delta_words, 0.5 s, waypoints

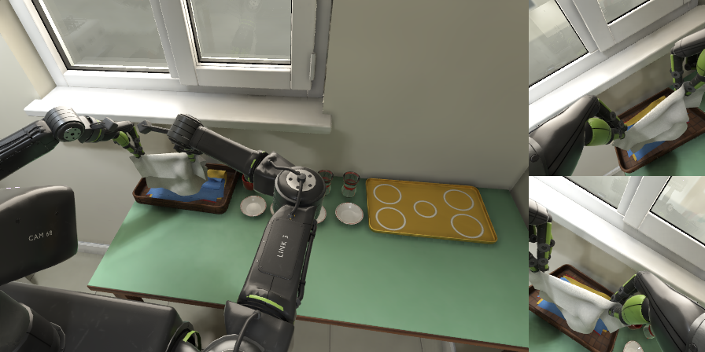R -234 614 693, -19 98 9, 11 -7 99, 0, tips 14 39 126, 23 50 126, 8 50 126, -10 43 56, -22 42 51. L -396 607 710, 23 97 2, -23 7 -97, 0, tips 14 -40 126, 26 -46 124, 6 -51 127, -10 -43 56, -22 -42 51. Base. Camera 819, -3 71 70, 100 5 0

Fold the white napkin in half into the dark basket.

R right 2 down 28 away 6 tipaway 1 ccw 1 tipright 1t504531486i496487494m496485491r500500500l500500500 L left 1 down 20 tipaway 2t504468486i493511495m498516491r500500500l500500500 B500500500
